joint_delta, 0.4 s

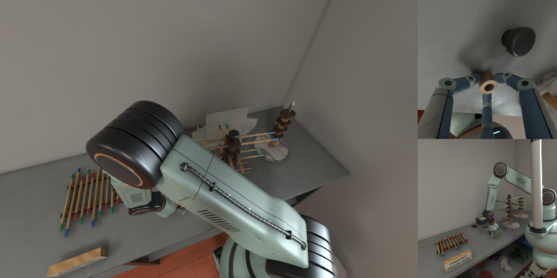R joints -48 46 117 -37 34 165, 289 230 24, 6 -37 -93, 13 -92 37, 28, tips 0 -22 146, 20 11 146, -20 11 146. Torso joints 319. Base. Head -22 50. Camera 39 181 766, 59 -24 -77, -38 -93 0

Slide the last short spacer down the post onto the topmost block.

R499486505508507491485t500507497i490495496m511495495 B500500500
